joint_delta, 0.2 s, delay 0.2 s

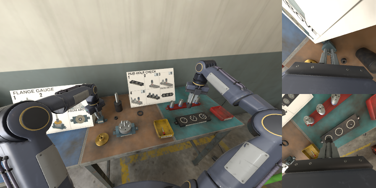R joints 46 31 66 65 -49 103 -150, 485 -380 186, 0 0 -100, -39 -92 0, 15. L joints -9 31 -9 80 -16 71 56, 528 238 61, 0 0 -100, 76 -65 0, 11. Torso joints 437. Base. Camera 60 -10 584, 80 -8 -60, -10 -99 0

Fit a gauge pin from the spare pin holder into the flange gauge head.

R500500500499500501500485 L497496500493500512500489 B500500500
